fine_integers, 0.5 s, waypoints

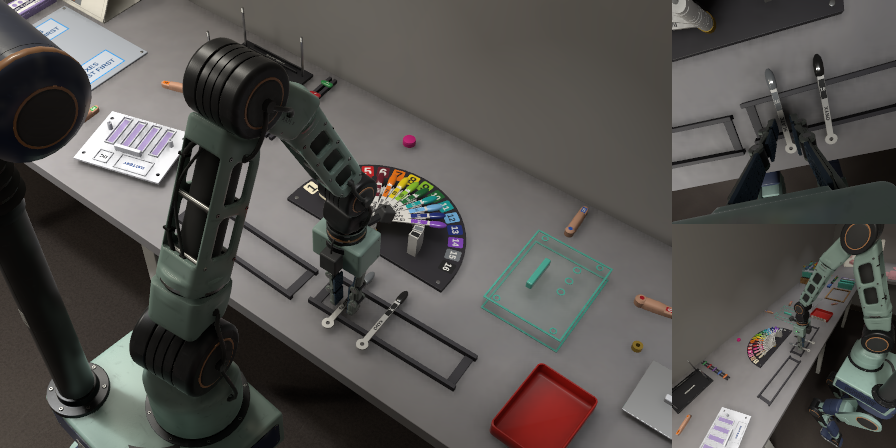R 364 22 33, 0 0 -100, 12 -99 0, 23. Base. Camera -277 -563 1238, 47 45 -76, 69 -72 0
36377,2188,3265,-31331,-1925,-44,2304,0,0,0

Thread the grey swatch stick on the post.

36373,2188,3007,-31329,-1922,-78,8,-1,8,0
